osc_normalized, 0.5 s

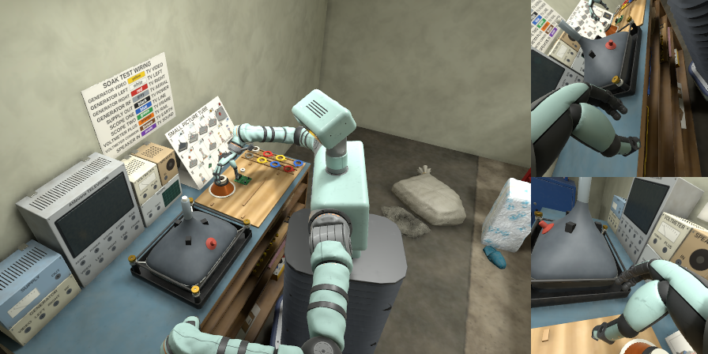R 461 -212 941, -18 41 -89, 84 53 7, 64, tips 13 1 104, 20 78 105, 5 77 105. L 378 465 953, -1 0 -100, -37 93 0, 36, tips 13 -15 104, 20 -63 106, 6 -64 105. Base. Camera 133 874 1868, 12 -77 -63, -99 -16 0

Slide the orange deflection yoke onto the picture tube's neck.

[0.134, -0.406, -0.215, 0.149, 0.182, -0.395, -0.59, 0.000, 0.000, 0.000, 0.000, 0.000, 0.000, 0.000, 0.000, 0.000, -0.001, -0.002, 0.001, 0.000, 0.000, 0.000, 0.10, 0.000, 0.000, 0.000, 0.000, 0.000, 0.000, 0.000, 0.000, 0.000, 0.000, 0.000, 0.000]
